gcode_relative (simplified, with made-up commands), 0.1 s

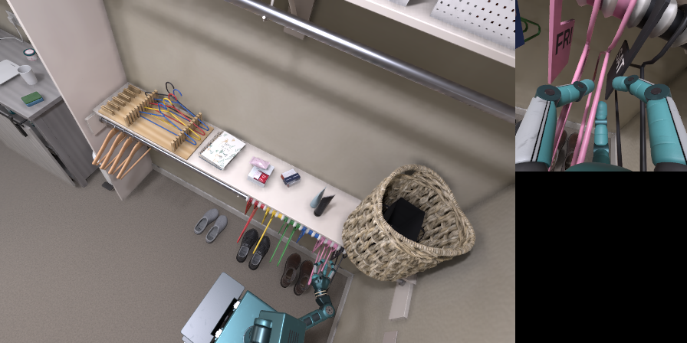R 208 565 817, -12 98 -16, 98 9 -17, 31, tips 0 -19 152, 23 13 153, -22 13 152. Base. Camera -50 -101 2320, -20 52 -83, 83 54 14

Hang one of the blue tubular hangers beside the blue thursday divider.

G91 G1 X0.0 Y0.0 Z0.0 A0.0 B0.0 C0.0 S32.8
